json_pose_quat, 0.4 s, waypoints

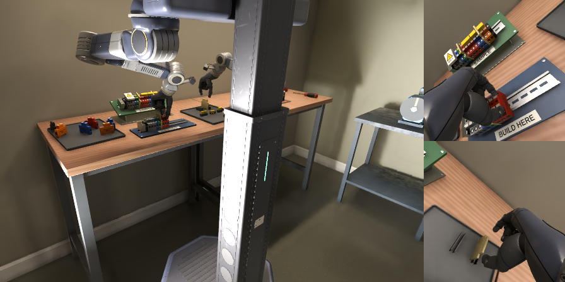R 558 -355 912, 4 0 -100, 100 7 4, 33, tips 15 13 124, 16 79 125, 6 44 74, -10 40 66, -22 39 60. L 416 -2 884, 4 2 -100, -100 2 -4, 12, tips 16 -28 124, 15 -64 126, 7 -45 62, -10 -43 56, -22 -42 51. Base. Camera -579 570 1235, 70 -60 -39, -65 -76 3
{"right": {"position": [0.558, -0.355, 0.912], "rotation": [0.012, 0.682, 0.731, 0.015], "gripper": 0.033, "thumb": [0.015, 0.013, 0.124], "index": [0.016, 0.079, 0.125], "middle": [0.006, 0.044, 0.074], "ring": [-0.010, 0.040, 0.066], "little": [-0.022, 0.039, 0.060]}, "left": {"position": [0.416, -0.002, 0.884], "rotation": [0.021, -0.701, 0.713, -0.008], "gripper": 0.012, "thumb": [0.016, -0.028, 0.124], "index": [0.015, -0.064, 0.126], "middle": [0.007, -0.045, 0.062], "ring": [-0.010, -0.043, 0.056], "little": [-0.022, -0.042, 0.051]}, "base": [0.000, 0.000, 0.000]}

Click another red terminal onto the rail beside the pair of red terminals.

{"right": {"position": [0.557, -0.355, 0.911], "gripper": 0.034, "middle": [0.006, 0.043, 0.073], "little": [-0.021, 0.039, 0.060]}, "left": {"position": [0.416, -0.002, 0.889], "rotation": [0.022, -0.701, 0.712, -0.009], "gripper": 0.016, "thumb": [0.016, -0.024, 0.125], "index": [0.015, -0.067, 0.126], "middle": [0.007, -0.045, 0.063], "little": [-0.021, -0.042, 0.051]}}
